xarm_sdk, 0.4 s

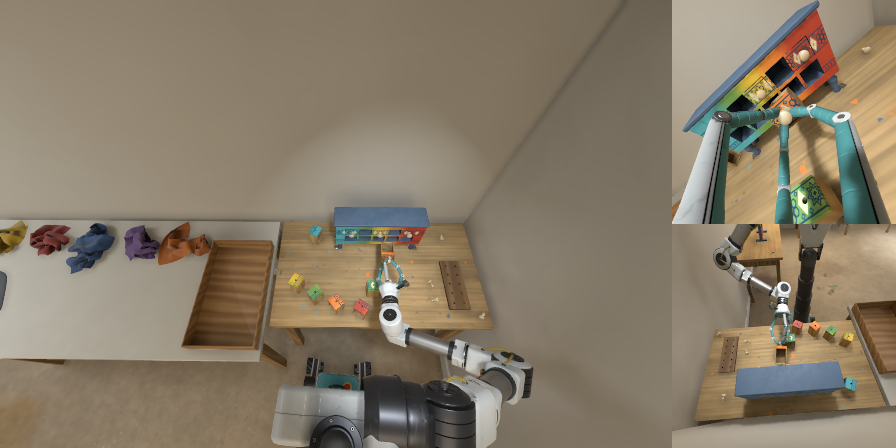R 555 -187 982, 94 -4 -33, -32 -36 -88, 16, tips 0 -13 198, 14 8 199, -13 8 199. Base. Camera 43 -4 2040, 54 5 -84, 8 -100 0
arm.set_servo_cartesian([554.8, -186.8, 981.7, -110.5, -20.7, -84.9])
arm.set_gripper_position(80)
arm.move_thumb(0.0, -13.2, 198.0)
arm.move_index(13.6, 8.1, 198.9)
arm.move_middle(-12.7, 7.5, 198.9)
base.move(0.0, 0.0, 0.0)

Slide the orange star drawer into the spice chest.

arm.set_servo_cartesian([565.4, -215.4, 984.5, -86.8, -15.9, -94.0])
arm.set_gripper_position(8)
arm.move_thumb(0.0, 3.8, 191.9)
arm.move_index(-10.6, -6.8, 187.9)
arm.move_middle(12.5, -6.8, 187.5)
base.move(-0.1, 0.0, 0.0)
